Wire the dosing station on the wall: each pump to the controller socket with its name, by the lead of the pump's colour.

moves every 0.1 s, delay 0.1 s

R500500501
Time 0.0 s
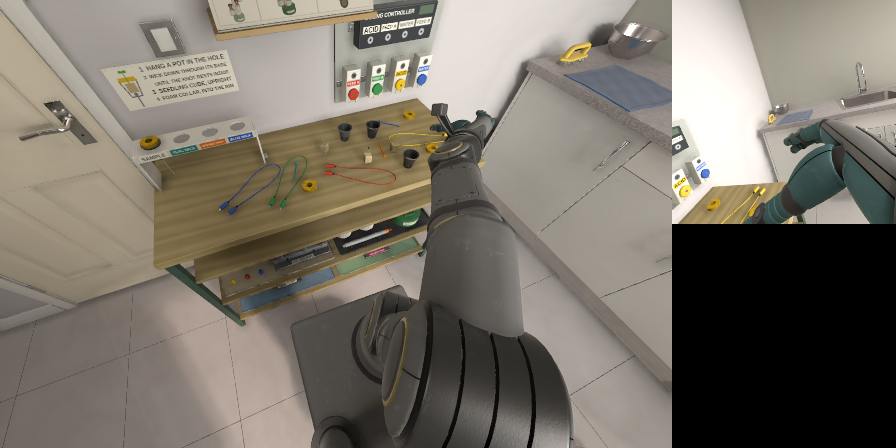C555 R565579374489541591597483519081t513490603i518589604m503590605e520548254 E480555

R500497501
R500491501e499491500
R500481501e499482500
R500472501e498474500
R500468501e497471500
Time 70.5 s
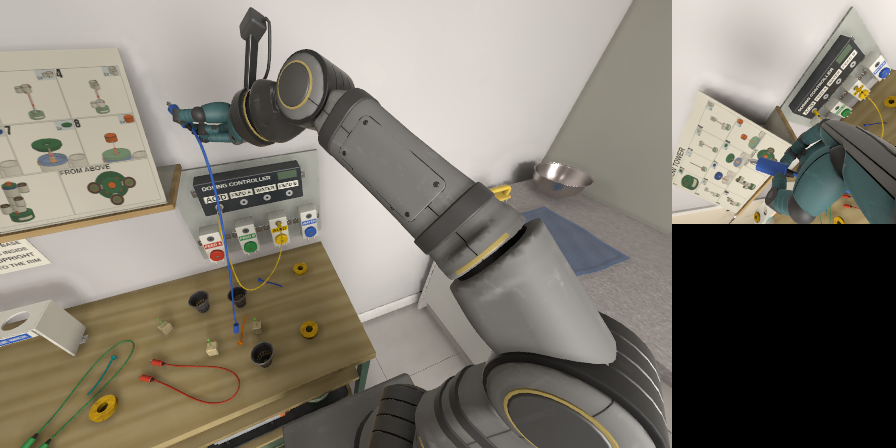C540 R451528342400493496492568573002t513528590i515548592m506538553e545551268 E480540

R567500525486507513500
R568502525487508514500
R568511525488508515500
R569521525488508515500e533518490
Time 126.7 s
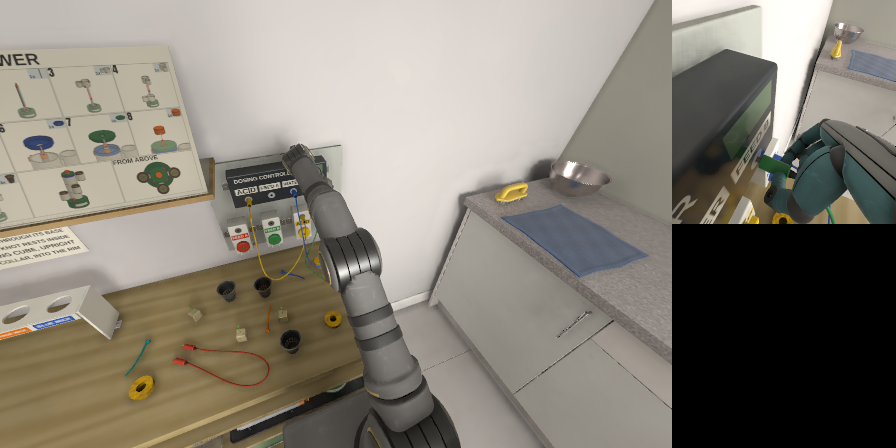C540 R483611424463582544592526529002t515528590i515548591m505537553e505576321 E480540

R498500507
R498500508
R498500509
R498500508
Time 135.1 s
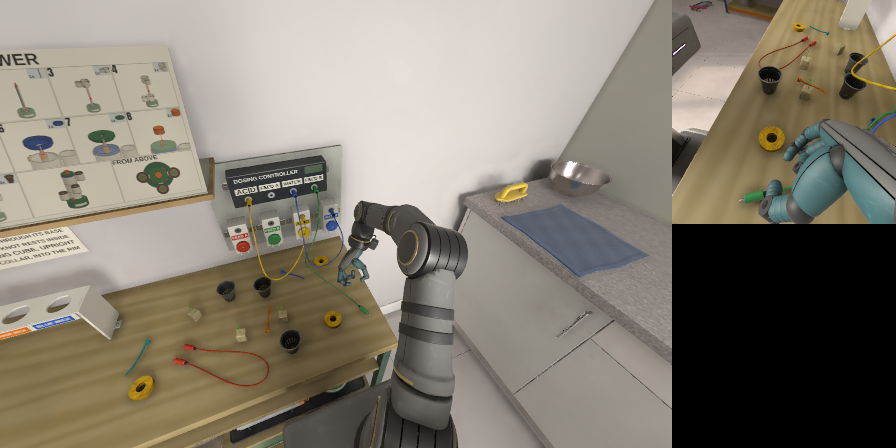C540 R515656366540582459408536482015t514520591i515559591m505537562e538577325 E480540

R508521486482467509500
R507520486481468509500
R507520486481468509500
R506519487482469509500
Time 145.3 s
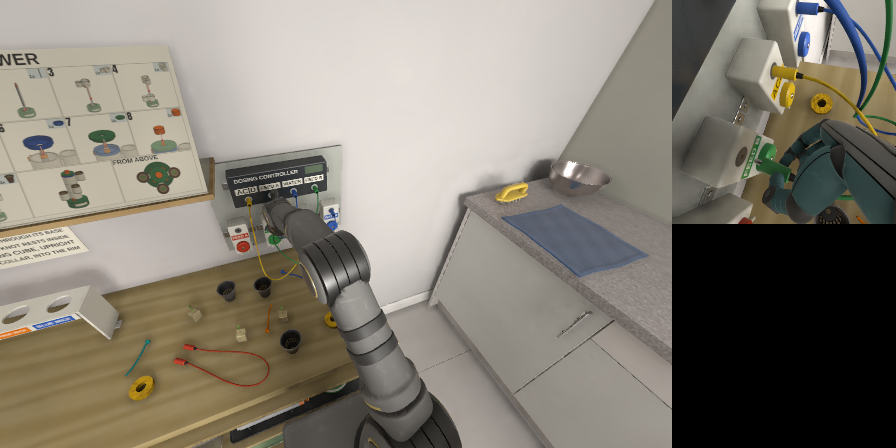C540 R446638407428554543567570524003t516527591i515548592m505538552e498572313 E480540

R497499510
R498499507
R499499506
R499499505
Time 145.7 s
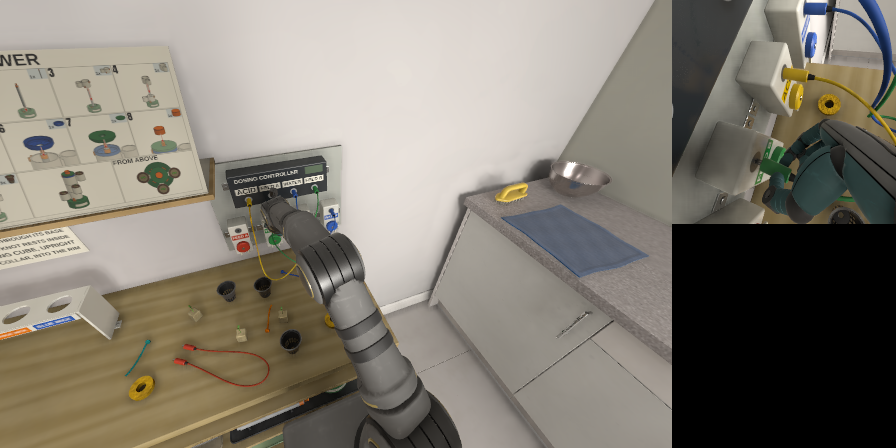C540 R445638410428553544567571524003t515527591i515548592m505538552e497574315 E480540

Rt502510496i503489493
Rt502512495i503487492
Rt502514494i503486490
Rt503516493i504485489
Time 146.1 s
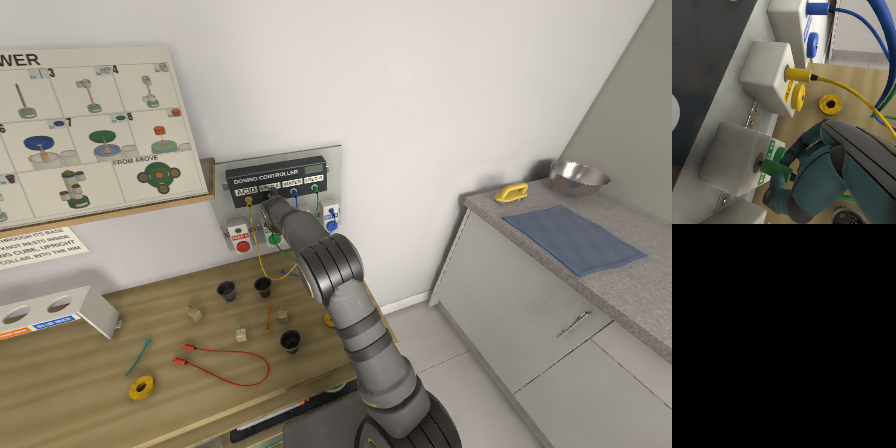C540 R445638411428553544567570524003t515527591i515548592m505538552e497574315 E480540

Rt503517491i504483487
Rt503518491
hold
Rt503519489i504481485
R500500504t504520488i505481484
R499500506i505480484
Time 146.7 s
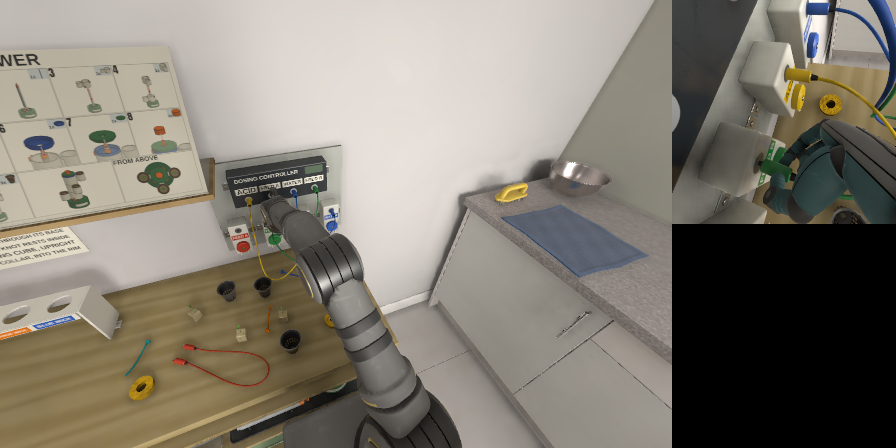C540 R445638411428553544567570524003t515527591i515548592m505538552e497574315 E480540

R498499508
R497499509
R497499510
R497500509
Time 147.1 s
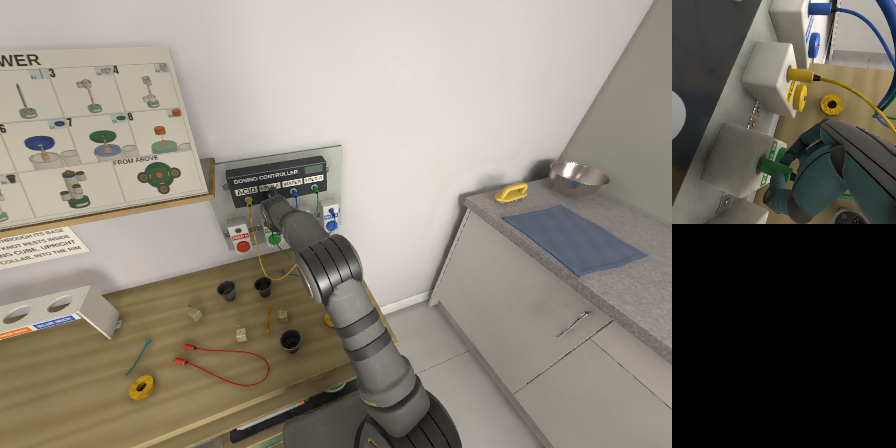C540 R444638412428553544567570524003t515527590i515548592m505538552e496576317 E480540

R497500509
R497500508
R498500505t503521488i505480486
R500500502
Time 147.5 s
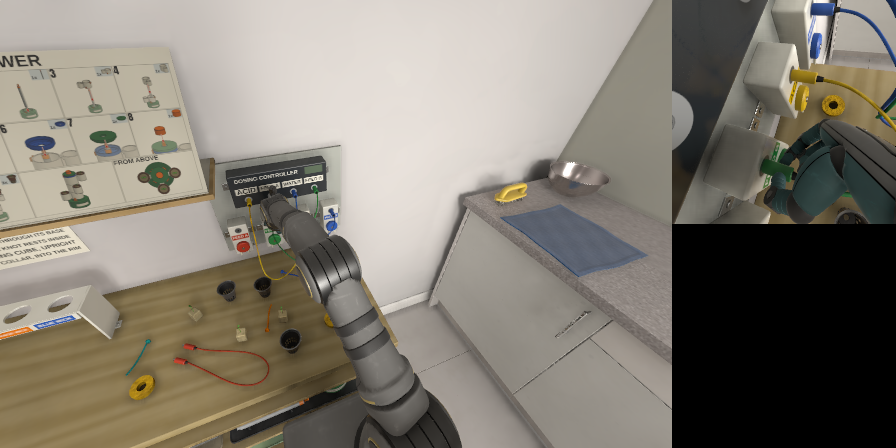C540 R444638413428553544567571524003t514527590i515548592m505538552e496577318 E480540

R500500500
R501500498
hold
hold
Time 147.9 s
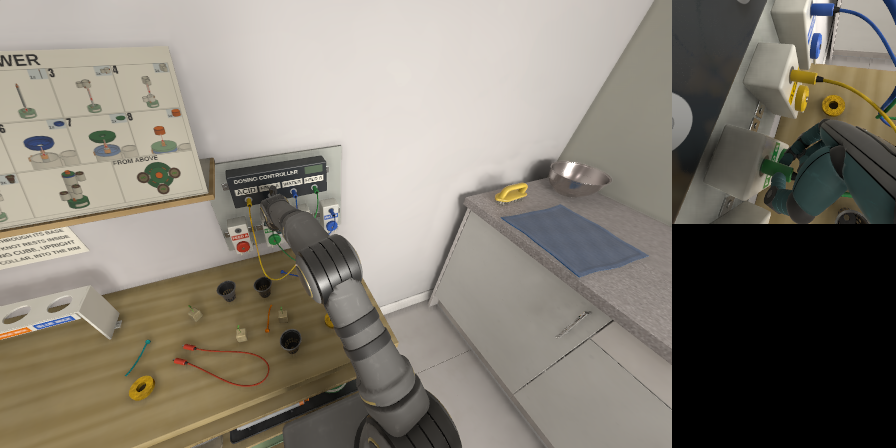C540 R445638412428553544567571524003t514528590i515548593m505538552e497575316 E480540

Rt503519489i505481486
Rt502515491i503485489
Rt502510495i503488493
Rt501510495i502489493
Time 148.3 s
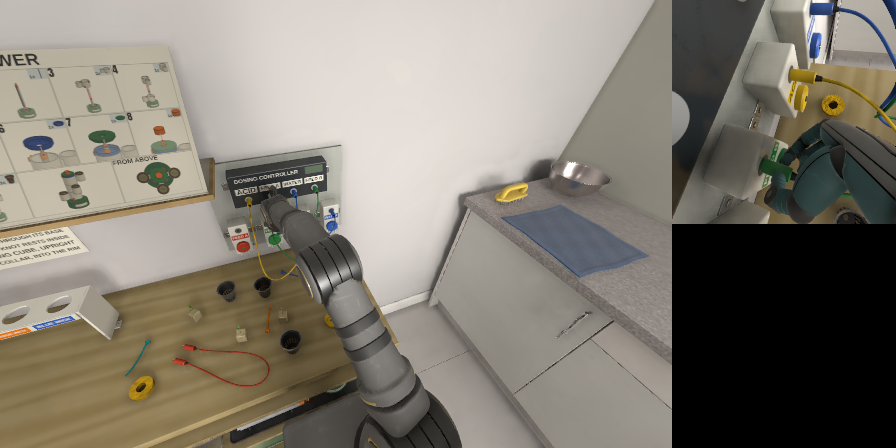C540 R445638412428553544567571524003t514528590i515548593m505538552e497575316 E480540

hold
hold
Rt501512494i499487491
Rt502514492i498485489
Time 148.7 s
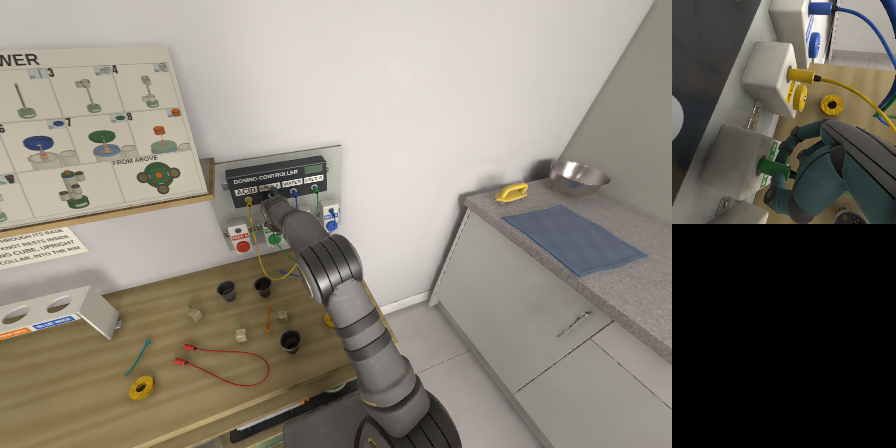C540 R445638412428553544567571524003t515527591i521548593m505538552e497575316 E480540

Rt501507496i498491494
Rt501500500i503499500
Rt501499500i504501500
R500499501t500498500i503502500
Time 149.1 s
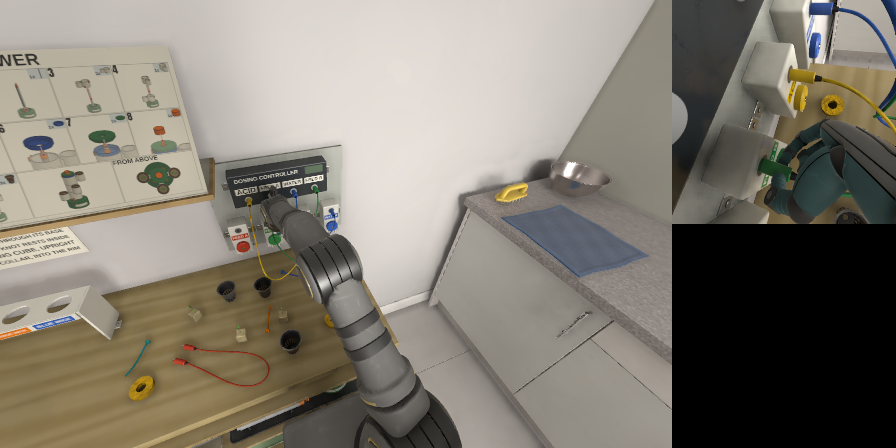C540 R445638412428553544567571524004t514527590i518549593m505538552e497575316 E480540

Rt500497500i502502500
Rt500497500i502503500m500500501
Rt499492501i499509500m500499504
Rt499495500i496508499m500500505
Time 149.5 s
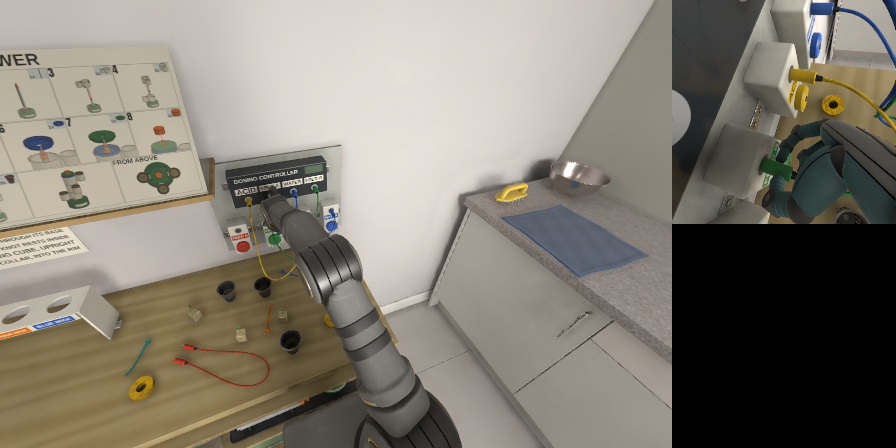C540 R445638412428553544567571524008t515524590i521552593m505538553e497575316 E480540

Ri495506499m500500505
Ri496502499m500500505
Rm500500504
Ri498500500m500499504
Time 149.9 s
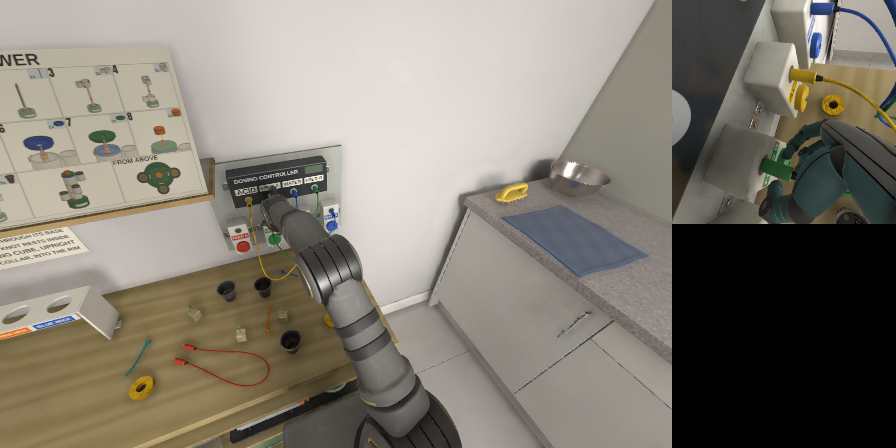C540 R445638412428553544567571524016t514520590i516559592m505537559e497575316 E480540

Rm500500502
Rm500500502
R503498499m500500502
R508494495
R514491489m500500502
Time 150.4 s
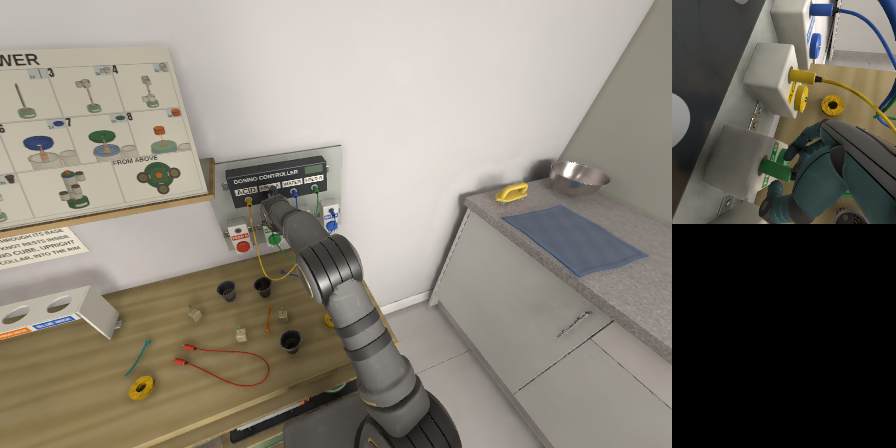C540 R445638411428553544567571524016t514520590i514560592m505536563e497574315 E480540

R519489483m499500500
R520489479m500500499
R518491479m500500499
R513493483
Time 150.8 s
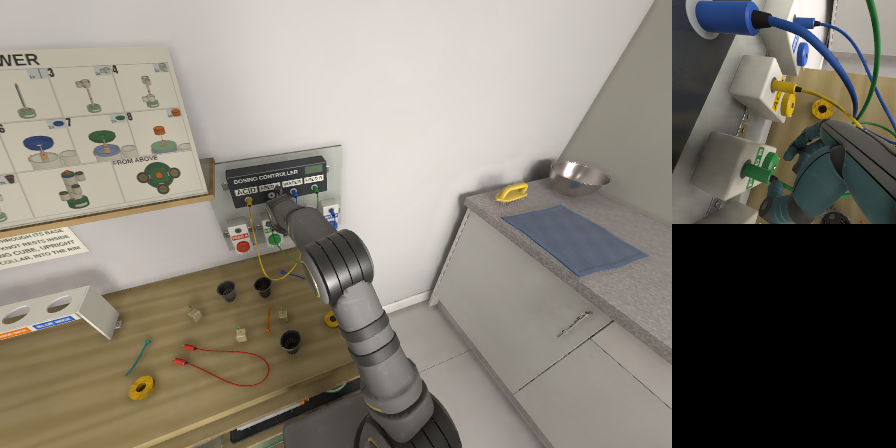C540 R451634406428553544566571525016t514520590i514560592m505536563e501567310 E480540

R508496490
hold
hold
hold
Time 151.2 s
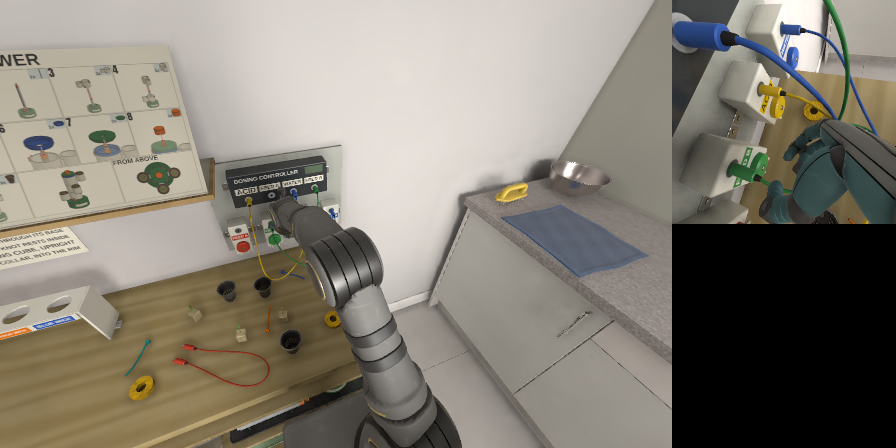C540 R453633403428553544567571525016t514520590i514560592m505536562e502565308 E480540

hold
R508497488
R514495475
R519495457500498501500
R519497444499495503500
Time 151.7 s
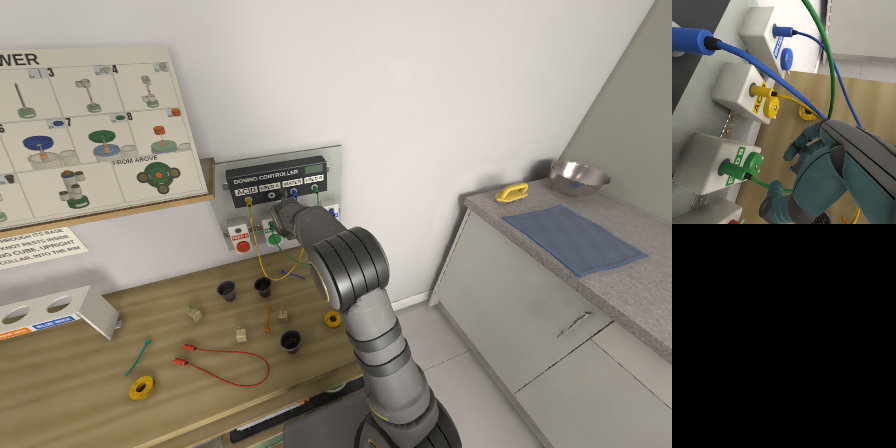C540 R456632397427553544566571525016t514520590i514560592m505536562e505561303 E480540

R512505436498491505500
R504512433497488507500
R496518432496485508500
R491520432496483509500
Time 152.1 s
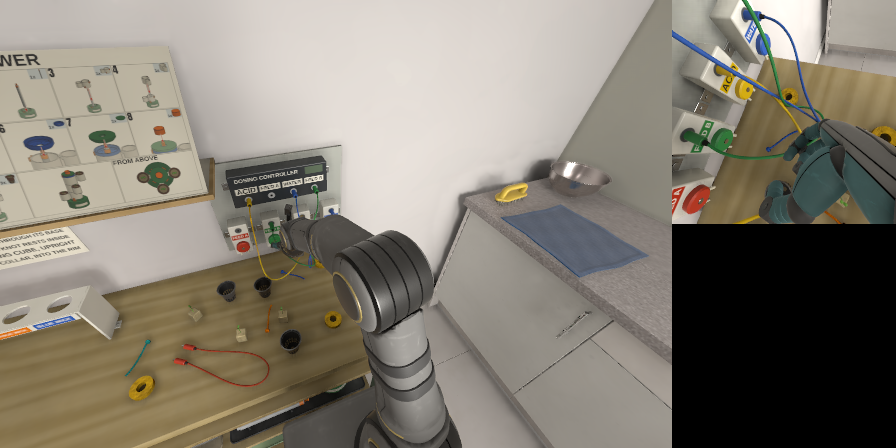C540 R458635377420548535558575530016t514520590i514560592m505536562e513553292 E480540

R489522432496482508500
R486523433497482507500
R483524435498481504500
R479525437499480502500
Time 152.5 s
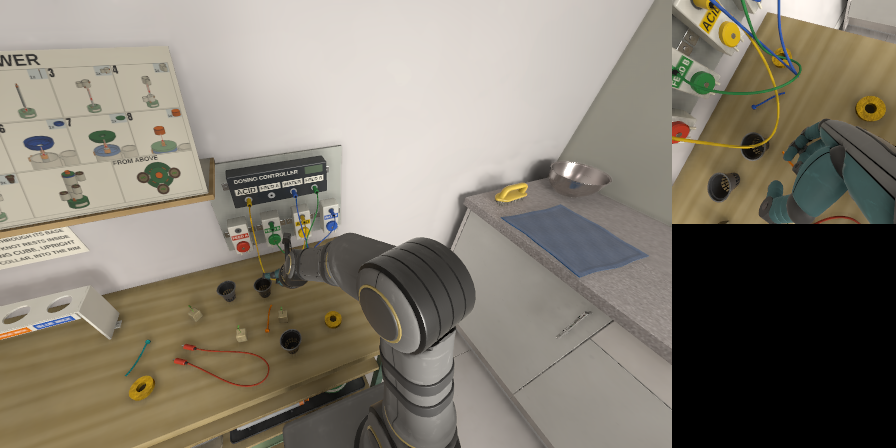C540 R453642355411542517546581537016t514520590i514559592m505536562e519551287 E480540

R475526439501478499500
R471528442504477497500
R465530446508476494500
R459531451512476491500
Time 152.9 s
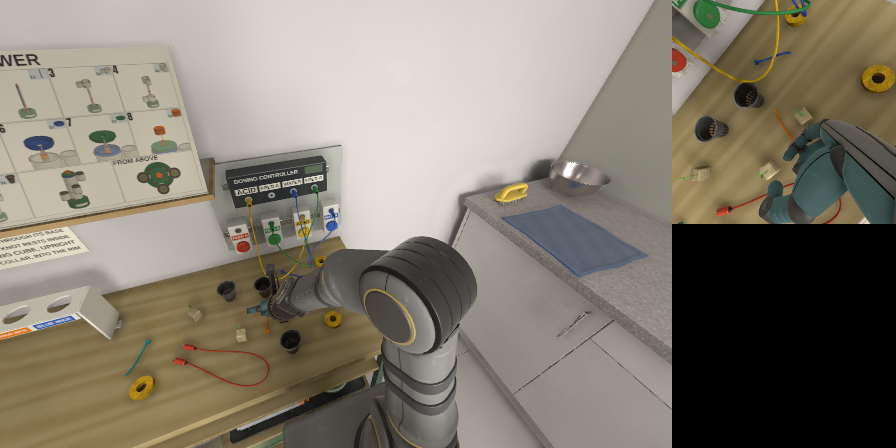C540 R444651336410544497537578550016t514520590i514560592m505536562e518552291 E480540

R453531459517476489500e465515521
R450531467521477487500e453518516
R449530476525478486500e448523514
R450528485528480486500
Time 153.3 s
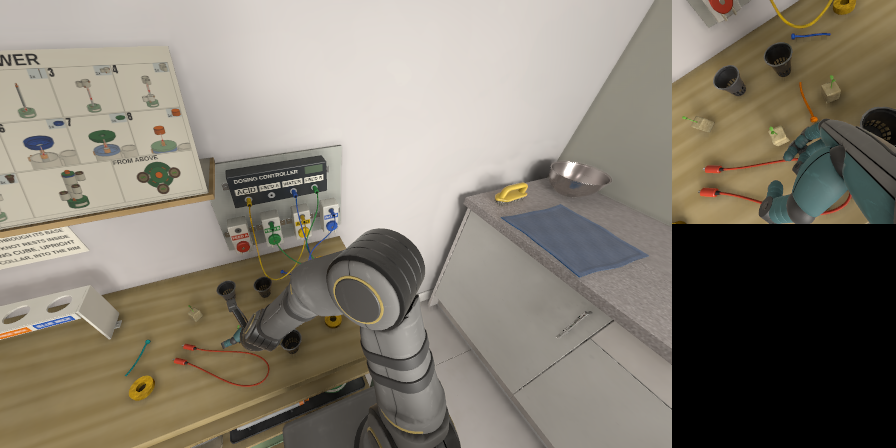C540 R429660324419557486531561573016t514520590i514560592m505536562e507557297 E480540

R452526493531483488500
R453524500532485489500
R454522504533486491500
R456520507533487492500
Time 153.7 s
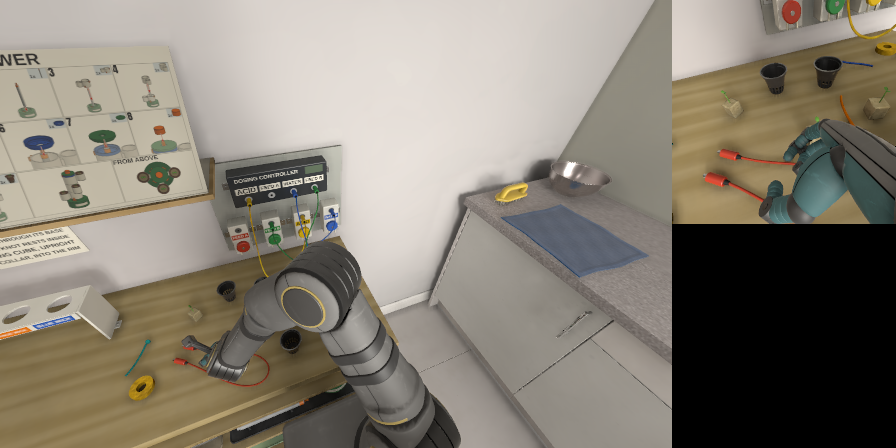C540 R415669323430571494522530593016t514520590i514559592m505536562e491567300 E480540

R462517507529489493500
R470513506523491495500
R482507504515494497500
R491503502
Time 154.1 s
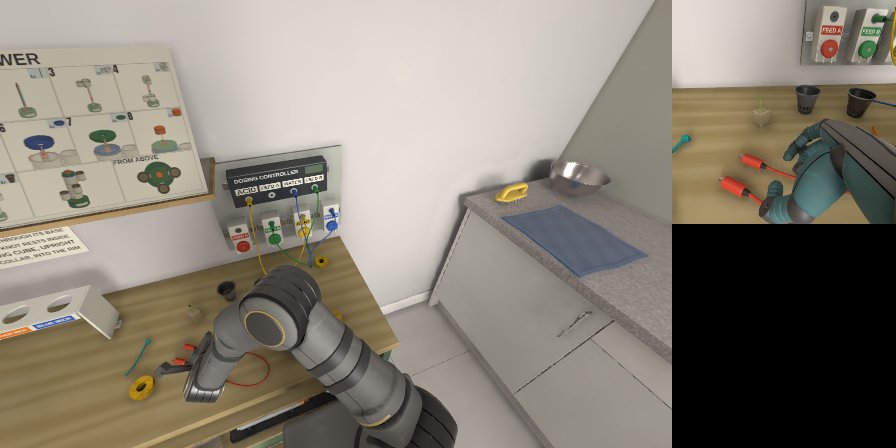C540 R405674325435576506512503599016t514520590i514559592m505536562e480576299 E480540

hold
hold
hold
hold
R490507499500499500500t501501500i500498499
